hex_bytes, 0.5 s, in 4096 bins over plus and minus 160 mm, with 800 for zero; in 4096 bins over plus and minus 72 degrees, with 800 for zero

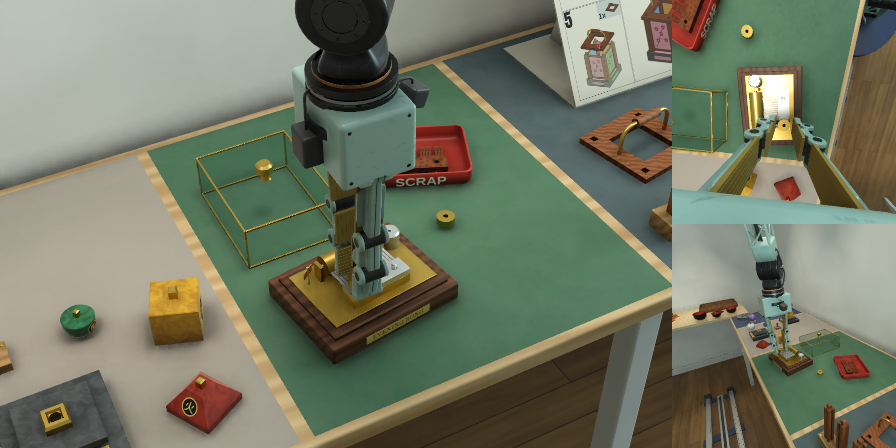R -5 776 820, 0 100 0, 42 0 -91, 32. Camera 862, -2 66 75, 100 4 0

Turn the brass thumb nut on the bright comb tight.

8008008008027FE3BDD10
